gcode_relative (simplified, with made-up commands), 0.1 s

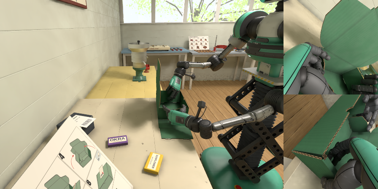R 527 -98 42, 51 -18 -84, 5 98 -18, 31, tips 15 23 124, 23 72 125, 6 67 124, -10 40 61, -21 40 55. L 541 108 75, -3 -100 -6, -100 3 1, 61, tips 18 7 123, 15 -95 126, 6 -43 74, -10 -40 67, -22 -39 60. Base. Camera 703 856 470, 0 -92 -40, -100 0 -1

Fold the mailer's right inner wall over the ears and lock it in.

T1 G91 G1 X-0.1 Y-0.9 Z0.0 A0.0 B0.0 C0.0 S7.6
T1 M100 (thumb) 0.9 3.0 -1.0
T1 M100 (index) 0.0 -1.2 -0.6
T1 M100 (middle) 0.0 -1.0 -0.8
T1 M100 (ring) -1.0 0.3 -1.3
T2 G91 G1 X0.0 Y0.0 Z0.0 A0.0 B0.0 C0.0 S60.2
T2 M100 (index) 1.0 1.3 0.2
